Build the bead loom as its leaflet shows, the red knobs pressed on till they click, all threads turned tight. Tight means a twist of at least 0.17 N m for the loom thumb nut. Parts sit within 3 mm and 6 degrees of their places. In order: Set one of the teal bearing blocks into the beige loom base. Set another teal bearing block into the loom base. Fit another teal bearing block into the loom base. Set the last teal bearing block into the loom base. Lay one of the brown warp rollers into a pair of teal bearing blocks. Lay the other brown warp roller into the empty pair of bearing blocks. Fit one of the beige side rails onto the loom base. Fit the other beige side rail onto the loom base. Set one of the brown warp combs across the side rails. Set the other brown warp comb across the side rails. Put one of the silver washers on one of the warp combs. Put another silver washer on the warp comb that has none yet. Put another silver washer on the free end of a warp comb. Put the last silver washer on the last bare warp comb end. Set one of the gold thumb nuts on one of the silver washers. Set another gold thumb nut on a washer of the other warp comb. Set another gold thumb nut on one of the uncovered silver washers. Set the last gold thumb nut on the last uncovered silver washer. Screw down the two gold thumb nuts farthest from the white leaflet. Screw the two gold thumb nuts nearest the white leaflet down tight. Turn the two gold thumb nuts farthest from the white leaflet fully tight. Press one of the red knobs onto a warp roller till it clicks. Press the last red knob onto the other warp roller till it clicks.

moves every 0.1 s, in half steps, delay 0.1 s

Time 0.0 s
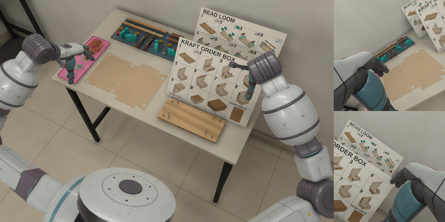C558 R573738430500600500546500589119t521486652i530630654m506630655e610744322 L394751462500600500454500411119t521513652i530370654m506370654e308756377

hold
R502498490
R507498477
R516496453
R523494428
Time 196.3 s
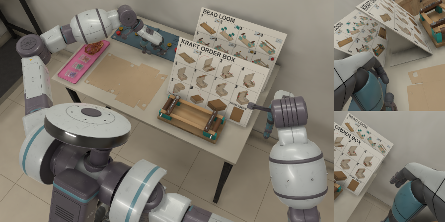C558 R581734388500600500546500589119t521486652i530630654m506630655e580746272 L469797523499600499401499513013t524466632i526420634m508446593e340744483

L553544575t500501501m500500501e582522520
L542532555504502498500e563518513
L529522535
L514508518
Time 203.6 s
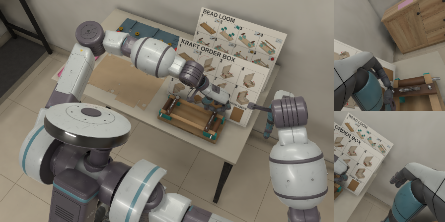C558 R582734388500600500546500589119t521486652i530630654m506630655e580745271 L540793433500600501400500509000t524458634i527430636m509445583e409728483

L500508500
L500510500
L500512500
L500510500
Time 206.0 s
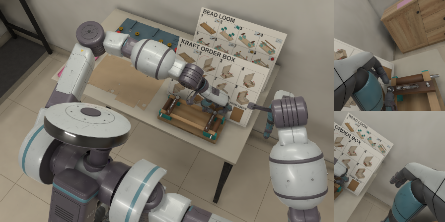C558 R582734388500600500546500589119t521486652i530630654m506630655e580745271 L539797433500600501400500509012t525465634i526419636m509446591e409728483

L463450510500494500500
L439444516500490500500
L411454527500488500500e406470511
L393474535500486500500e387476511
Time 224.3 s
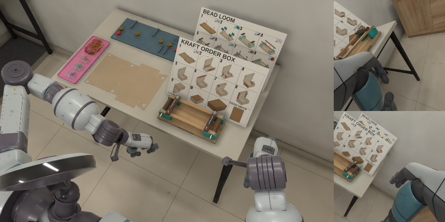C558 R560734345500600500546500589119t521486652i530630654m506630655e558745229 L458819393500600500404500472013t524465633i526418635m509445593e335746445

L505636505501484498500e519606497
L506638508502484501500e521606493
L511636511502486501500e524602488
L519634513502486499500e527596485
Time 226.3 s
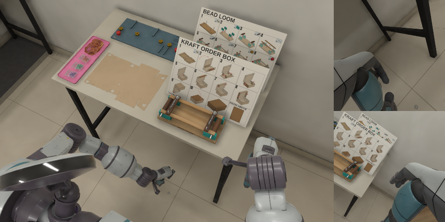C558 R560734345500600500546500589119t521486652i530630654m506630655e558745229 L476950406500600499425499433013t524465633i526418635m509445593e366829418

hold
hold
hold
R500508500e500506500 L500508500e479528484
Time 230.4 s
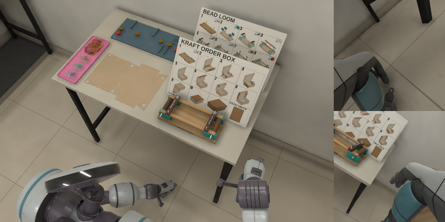C558 R560776345499600500546500589119t521486652i530630654m506630655e548771218 L477999406500600500426500432013t524465633i526418635m509445593e354914366

L502504501
L502506501
L500506500
L500506500
L501506498
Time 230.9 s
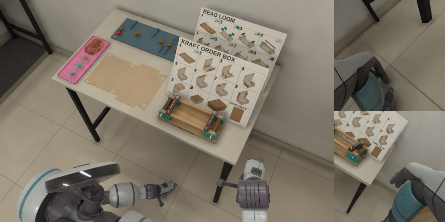C558 R560776345499600500546500589119t521486652i530630654m506630655e548771218 L478999406500600500426500432013t524465633i526418635m509445593e354914366

L500506500
L500506500
L500506500
L500506500
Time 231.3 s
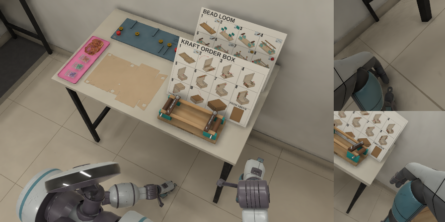C558 R560776345499600500546500589119t521486652i530630654m506630655e548771218 L478999406500600500426500432013t524465633i526418635m509445593e355914366

L498508499
L500508500
L500506500
L500500500
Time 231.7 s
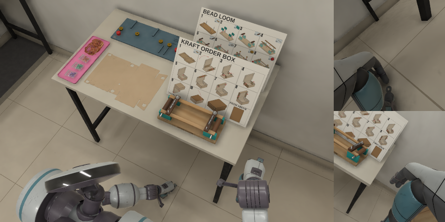C558 R560776345499600500546500589119t521486652i530630654m506630655e548771218 L478999406500600500426500432013t524465633i526419635m509445593e355914365

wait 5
L499502502
L501502504t500498500i500501501
L501502504t500495500i500505501
hold
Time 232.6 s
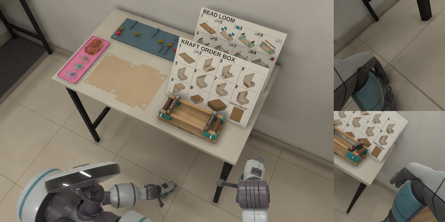C558 R560776345499600500546500589119t521486652i530630654m506630655e548771218 L478999406500600500426500432012t524465633i526419635m509445593e356914366

Li501505500
Li501505500
Lt500498500i501505500
L498502499t500497500i500505500
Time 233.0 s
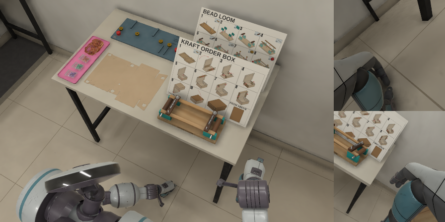C558 R560776345499600500546500589119t521486652i530630654m506630655e548771218 L478999407500600500426500432004t524460634i527426635m509445593e356914366

Lt500496500i500505500
Lt500500499i500501500
Lt500498498i500502498m500500498
Lm500501496
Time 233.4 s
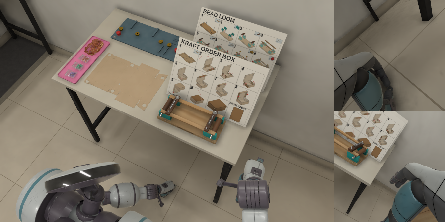C558 R560776345499600500546500589119t521486652i530630654m506630655e548771218 L478999407500600500426500432002t524459634i527428636m509445593e356914366

Lt501496499i501503499
Lm500500496
Lm500500496
Lm500500496
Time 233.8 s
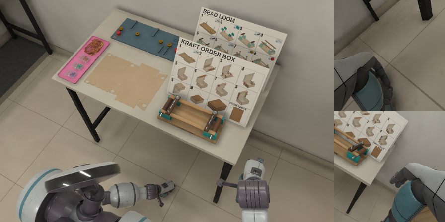C558 R560776345499600500546500589119t521486652i530630654m506630655e548771218 L478999407500600500426500432001t524459634i527428635m509446589e356914366

hold
L500500500m500499497
L500496500
L501488498
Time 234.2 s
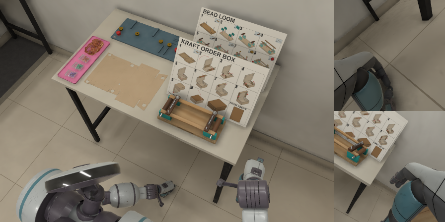C558 R560776345499600500546500589119t521486652i530630654m506630655e548771218 L478999407500600500426500432001t524459634i527428636m509446584e355914366

L502482499
L502474501
L499472502
L500478500
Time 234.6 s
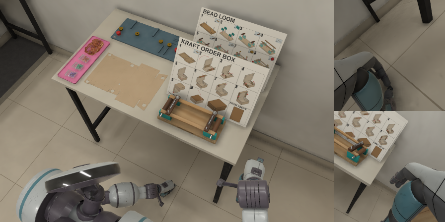C558 R560776345499600500546500589119t521486652i530630654m506630655e548771218 L478999407500600500426500432002t524459634i527428636m509445583e354914366

hold
hold
hold
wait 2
R500492500e497490497 L501494502e502496486
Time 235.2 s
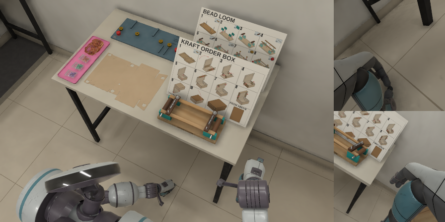C558 R560776345499600500546500589119t521486652i530630654m506630655e548771218 L478999407500600500426500432002t524459634i527428636m509445583e353914366

R499480498e495476495 L501480502e505490466
R499466496e496462493 L502466501502500499500e511476453
R499456498e497454495 L500456500e511464451
R499446498e502450499 L499446502e510458455
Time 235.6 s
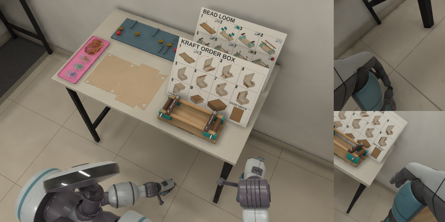C558 R560774345499600500546500589119t521486652i530630654m506630655e547767217 L478999407500600500426500432002t524459634i527428636m509445583e354912361

R498444499e504452501 L501444502e510456461
R500448500502500499500e502454499 L501448502e510454470
R500454500e503456497 L502454501e511454474
R500456500e502458499 L500456500e510454478
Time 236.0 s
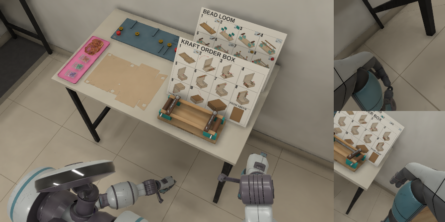C558 R559763344500600500546500589119t521486652i530630654m506630655e548757217 L478996408501600501426501432002t524459634i527428636m509445583e356903353

R500456500e504456501 L500456500e510454478
R500460500e502456499 L500460500e510452480
R500460500e502456499 L500458500e511452482
R500458500e504456501 L498458499e509452482
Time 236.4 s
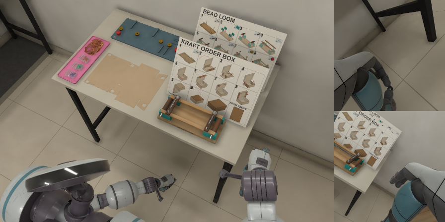C558 R559753344500600501546499589119t521486652i530630654m506630655e548748217 L478987408501600501426501432002t524459634i527428636m509445583e358893349

R499458502e504456501 L501458498e511452482
R499458502e504456501 L500460500e511452482
R501458502500500500500e504456501 L500458500e511452482
R502460501e504456501 L499460498e512452480
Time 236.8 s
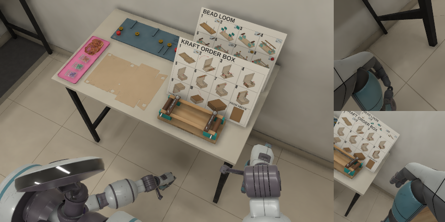C558 R559744344500600501546499589119t521486652i530630654m506630655e549739217 L478977408501600501426501432002t524459634i527428636m509445583e360884346

R502460501e502456501 L499460498e513452476
R501464502e502456501 L499464496e515454477
R501474502500500500500e502462499 L499472498e516458479
R501488502e502476501 L497488495e516474479
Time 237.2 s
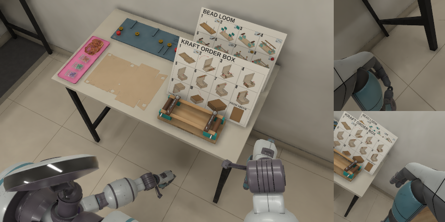C558 R559736344500600501546499589119t521486652i530630654m506630655e549730217 L478970408500600501426501432002t524459634i527428636m509445583e363874341

L499498496e511492484
R499502502499500502500 Le504502493
R500498500 L499498502500500500500
hold
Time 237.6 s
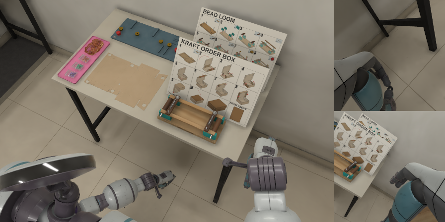C558 R560734345499600500546500589119t521486652i530630654m506630655e550728217 L478968407500600501426501432002t524459634i527428636m509445583e365870338

hold
L498480499500502500500
L493458496500504500500
L488422492500506500500e447502513
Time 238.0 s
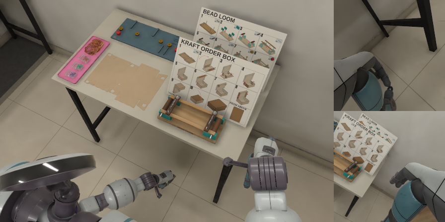C558 R560734345499600500546500589119t521486652i530630654m506630655e550728217 L478966407500600501426501433002t524459634i527428636m509445583e364871338

L484396489498508499500e424498535
L480376488498510499500e412490565
L477370485498512501500e420488559
L478366484498512501500e437488543
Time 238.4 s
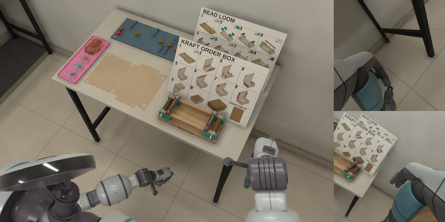C558 R560734345499600500546500589119t521486652i530630654m506630655e550728217 L474947405501600501423501437002t524459634i527428636m509445583e350870344

L480364482498512501500e450490532
L477362485498512501500
L477364485498512501500
L479364486498512499500
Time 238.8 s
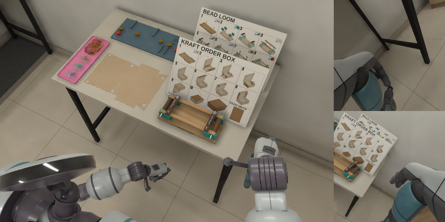C558 R560734345499600500546500589119t521486652i530630654m506630655e550728217 L470920401500600501418501443002t524459634i527428636m509445583e339868351

L479364486500512500500
L477364485499512502500
L477364485498512501500e501486550
L479362486498512501500e508486554
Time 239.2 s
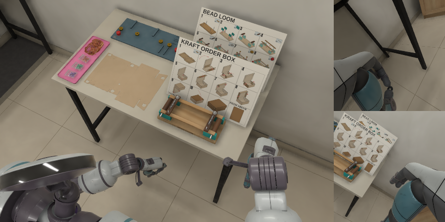C558 R560734345499600500546500589119t521486652i530630654m506630655e550728217 L465892398501600501413501450002t524459634i527428636m509445583e334866357

L478362488498512501500e520484557
L483362487498512501500e532484558
L486364490499514502500
L491362494499516502500
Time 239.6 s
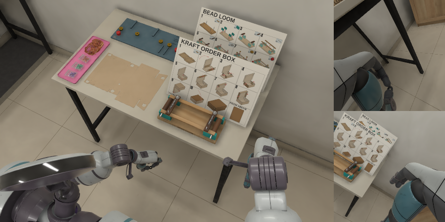C558 R560734345499600500546500589119t521486652i530630654m506630655e550728217 L461864395501600500410501457002t524459634i527428636m509445583e337863368

L494362498499516502500
L499360502498516501500
L502360501498518501500
L502358501498520501500
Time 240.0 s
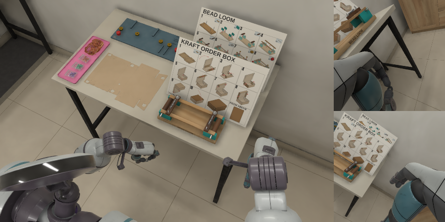C558 R560734345499600500546500589119t521486652i530630654m506630655e550728217 L459837395501600501406501467002t524459634i527428636m509445583e349858383

L502360501499518502500
L503364505499518502500e597426593
L506368508499518502500e567400611
L515380523498518501500e528376628
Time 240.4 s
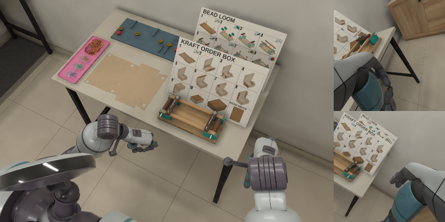C558 R560734345499600500546500589119t521486652i530630654m506630655e550728217 L459809395501600500402501480002t524459634i527428636m509445583e368846400

L526394540498518501500e496362629
L540414560498518501500e477362616
L550428576498516499500e467364599
L554448583499514498500e461378576
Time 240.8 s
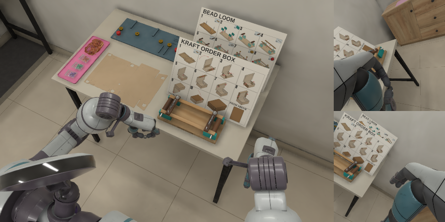C558 R560734345499600500546500589119t521486652i530630654m506630655e550728217 L464788402499600501400499493002t525459634i527428636m509445583e370819425

L556468584499514498500e479416548
L555490581499512498500e501460521
L555510579499510498500
L554522577499508496500
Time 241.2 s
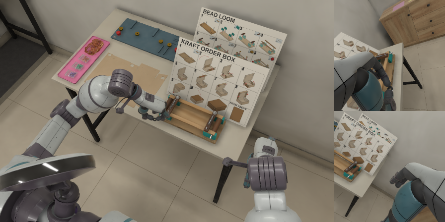C558 R559734345499600500546500589119t521486652i530630654m506630655e550728217 L475781418499600500400499503002t524459634i527428636m509445583e367801436

L549526571501506496500
L540530559501504496500
L529530545
L518528526502502499500
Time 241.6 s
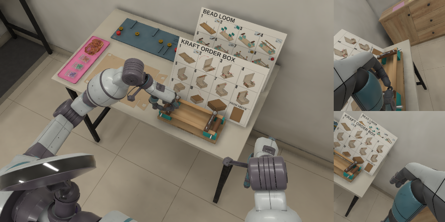C558 R560734345499600500546500589119t521486652i530630654m506630655e550728217 L484786432500600500400500508002t524459634i527428636m509445583e370801436

L509518513
L503510503
hold
hold
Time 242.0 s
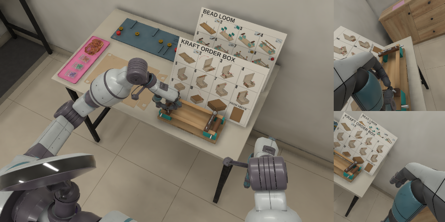C558 R560734345499600500546500589119t521486652i530630654m506630655e550728217 L487791436500600501400500509002t524459634i527428636m509445583e371802435

hold
E493494
E471477
E438452
E404426
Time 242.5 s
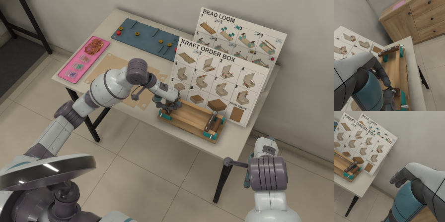C558 R560734345499600500546500589119t521486652i530630654m506630655e550728217 L487791436500600501400500509002t524459634i527428636m509445583e370803435

E381408
E374403
E386412
E415435
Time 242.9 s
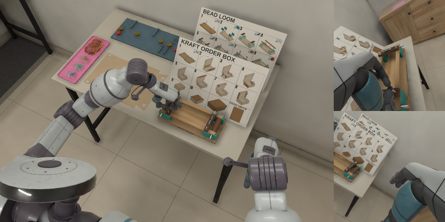C558 R560734345499600500546500589119t521486652i530630654m506630655e550728217 L487791436500600501400500509002t524459634i527428636m509445583e370803435

hold
hold
hold
hold
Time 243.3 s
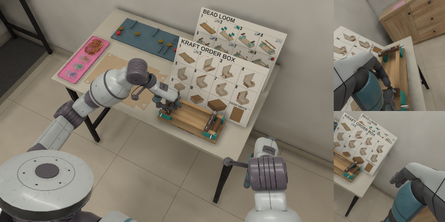C558 R560734345499600500546500589119t521486652i530630654m506630655e550728217 L487791436500600501400500509002t524459634i527428636m509445583e370803435

hold
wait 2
L499504498
L501508497
L503510496
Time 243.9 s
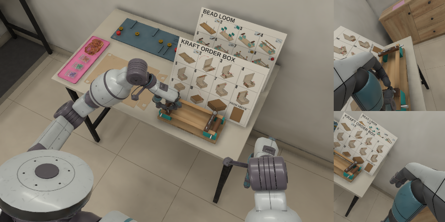C558 R560734345499600500546500589119t521486652i530630654m506630655e550728217 L487791435500600501400500509002t524459634i527428636m509445583e370803435

L503508496498498501500
hold
L499502498500500500500
L500500500
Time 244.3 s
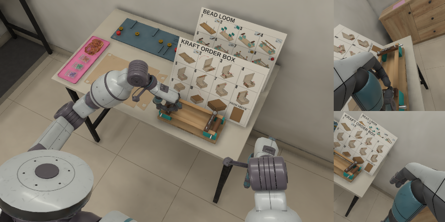C558 R560734345499600500546500589119t521486652i530630654m506630655e550728217 L487793435500600500400500508002t524459634i527428636m509445583e370804434

hold
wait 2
L499502498
L499504498502500499500t499498499i500504498
L499506498
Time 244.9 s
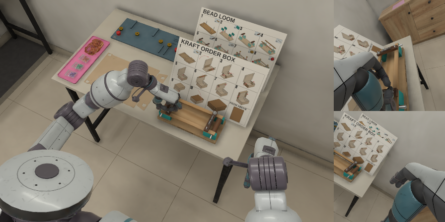C558 R560734345499600500546500589119t521486652i530630654m506630655e550728217 L487793435500600500400500508002t524459634i527428636m509445583e370804434

L500508500
L500510500
L500510500
L500508500t501496498
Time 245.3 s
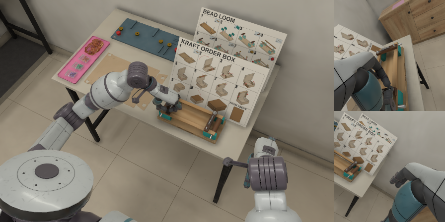C558 R560734345499600500546500589119t521486652i530630654m506630655e550728217 L487794434501600501400501508001t523459634i527430634m509445583e370805434

L500500500i500502500
hold
hold
hold
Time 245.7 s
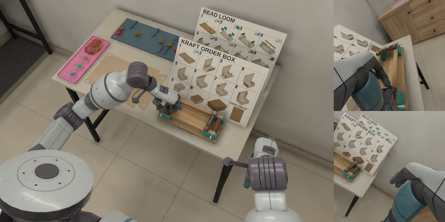C558 R560734345499600500546500589119t521486652i530630654m506630655e550728217 L487794434501600501400501508001t524458633i527430635m509445583e370805434

hold
hold
L501500502
L501498502
L499498503
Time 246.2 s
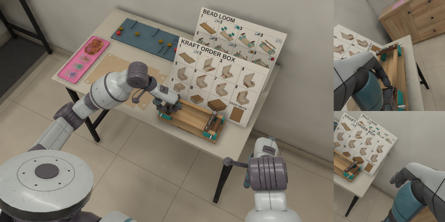C558 R560734345499600500546500589119t521486652i530630654m506630655e550728217 L487794435501600501400500509000t524458633i527429635m509445583e370805434

L499498503
hold
hold
hold
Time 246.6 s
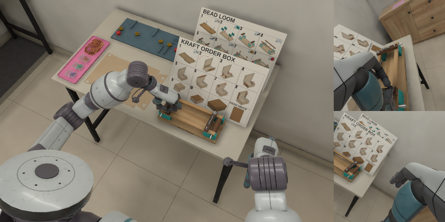C558 R560734345499600500546500589119t521486652i530630654m506630655e550728217 L487794435501600501400500508000t524458633i527429636m509445583e370805434

L501500502
hold
L503502501
L502504499
L500506500
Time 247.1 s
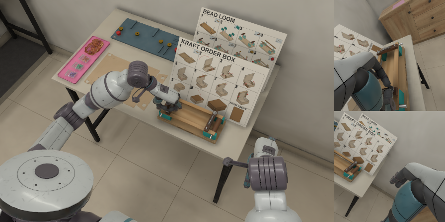C558 R560734345499600500546500589119t521486652i530630654m506630655e550728217 L487794435501600501400501508000t524458633i527429636m509445583e370804434

L500506500
L500506500t501498500i501503498
L500506500
hold
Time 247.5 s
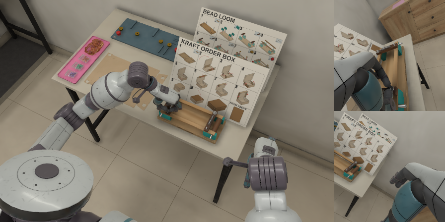C558 R560734345499600500546500589119t521486652i530630654m506630655e550728217 L487795435501600501400501508000t524458633i527430635m509445583e370805434

L500504500
hold
hold
hold
L497502499
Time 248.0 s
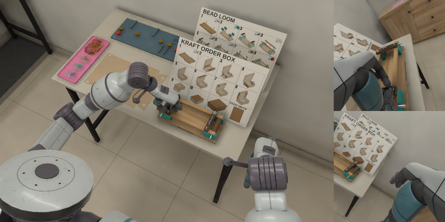C558 R560734345499600500546500589119t521486652i530630654m506630655e550728217 L487796435501600501400500508001t524458634i528430635m509445583e369805434

L497504499
L497506499498500501500
L499506498
Lt500499500i500501500
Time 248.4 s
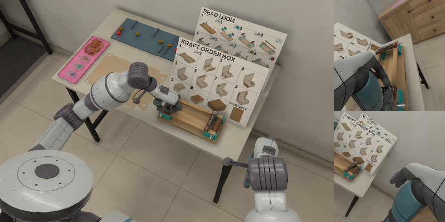C558 R560734345499600500546500589119t521486652i530630654m506630655e550728217 L487796435500600500400500508000t524458634i527429635m509445583e369806434

Lt500501500i500499500
L497502499
Lt500502500i500499500
Lt500502500i500499500
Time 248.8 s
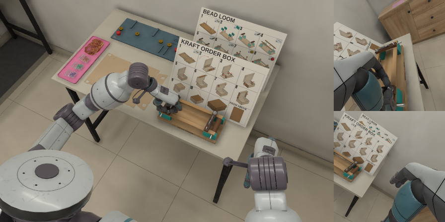C558 R560734345499600500546500589119t521486652i530630654m506630655e550728217 L487797435500600500400500508002t524459634i527428635m509445583e369806433

Lt500504500i499497500
Lt501506500i499491500m500500503
Li498489500m500501506
Lt500502500i499494500m500500507
